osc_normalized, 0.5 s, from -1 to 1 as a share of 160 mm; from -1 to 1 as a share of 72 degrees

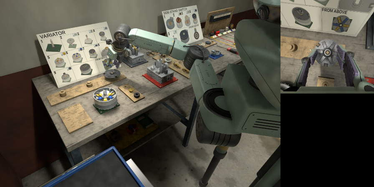R 720 -461 933, 37 -25 -89, -57 -82 0, 57. Base. Camera 405 413 1449, 13 -78 -62, -98 -18 2

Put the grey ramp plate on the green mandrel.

[0.005, -0.010, -0.043, 0.061, 0.088, -0.002, 0.36, 0.000, 0.000, 0.000]
